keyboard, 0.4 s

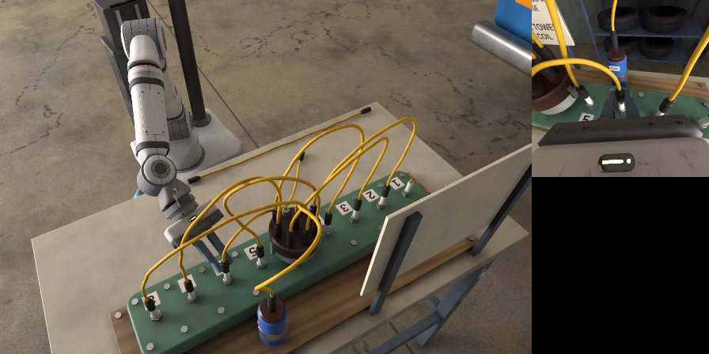R -109 730 404, 60 50 -63, -73 0 -69, 15. Base. Camera 867, -2 76 65, 100 3 0

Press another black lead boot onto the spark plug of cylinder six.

> d1 f19 s1 i1 j1 x14
